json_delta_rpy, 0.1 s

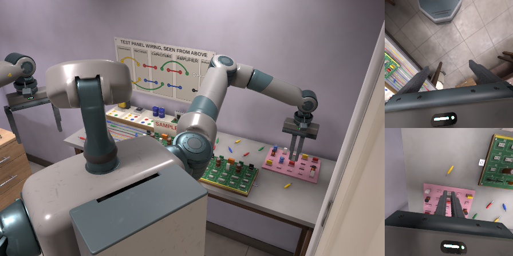R 92 -805 105, 0 -1 -100, 89 45 0, 13. L 623 28 254, 0 0 -100, 0 100 0, 128. Base. Camera -440 150 837, 68 -53 -51, -61 -80 2

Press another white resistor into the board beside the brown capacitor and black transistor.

{"right": {"position": {"x": 11.2, "y": 19.1, "z": 0.0}, "grip": 0.00}}
